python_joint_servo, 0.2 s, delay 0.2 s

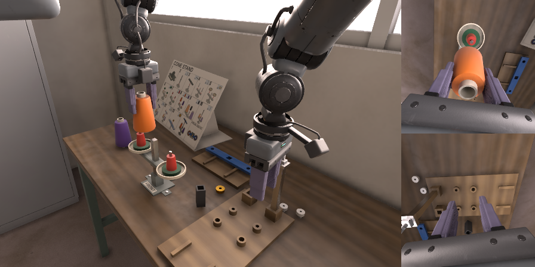R joints 88 63 -125 116 -56 -16 36, 349 -337 190, 0 0 -100, -98 -21 0, 40. L joints 91 15 -116 126 -69 -13 110, 282 60 255, 0 1 -100, 100 4 0, 52. Torso joints 554. Base. Camera -9 -592 528, 54 70 -46, 80 -61 1
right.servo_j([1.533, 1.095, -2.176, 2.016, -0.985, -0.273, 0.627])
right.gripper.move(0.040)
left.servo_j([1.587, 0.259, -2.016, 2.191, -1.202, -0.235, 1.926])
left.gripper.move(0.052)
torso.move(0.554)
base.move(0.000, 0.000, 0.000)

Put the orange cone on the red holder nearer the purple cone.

left.servo_j([1.574, 0.262, -2.026, 2.184, -1.194, -0.253, 1.912])
left.gripper.move(0.042)
